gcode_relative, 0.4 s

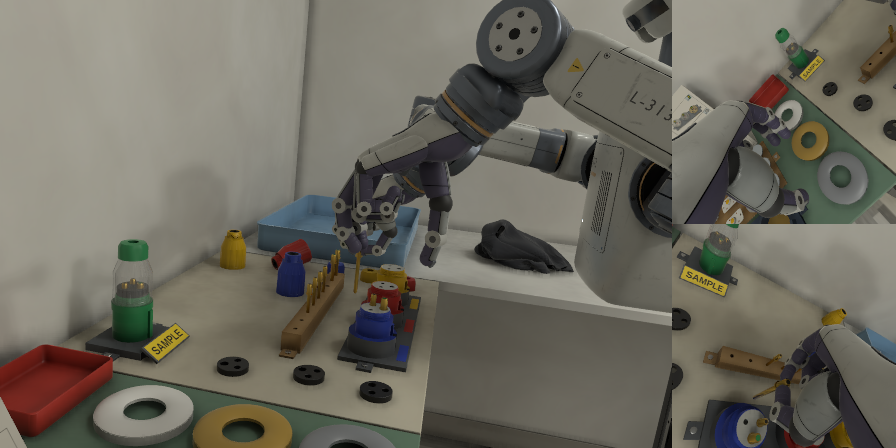R 486 101 939, 6 -2 -100, 93 -35 7, 0, tips 17 36 106, 19 55 108, 7 45 63, -10 42 56, -22 42 51. L 415 385 1034, 0 0 -100, -97 26 0, 60, tips 15 -9 125, 24 -84 126, 6 -84 126, -10 -40 66, -22 -39 59. Camera 374 938 1171, 17 -96 -21, -98 -20 9

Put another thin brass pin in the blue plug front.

T1 G91 G1 X-25.9 Y-1.0 Z-14.0 A0.0 B0.0 C0.0 S0.2
T2 G91 G1 X0.0 Y0.0 Z0.0 A0.0 B0.0 C0.0 S59.5
